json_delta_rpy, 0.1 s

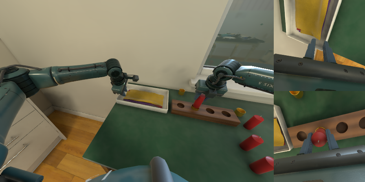R 565 -250 118, 31 -2 -95, -9 -100 -1, 34. L 546 174 109, 38 -4 -93, -92 7 -38, 21. Base. Camera 114 16 482, 77 15 -62, 19 -98 0

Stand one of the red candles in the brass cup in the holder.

{"right": {"position": {"x": 0.0, "y": -0.1, "z": -2.2}, "grip": 0.26}}
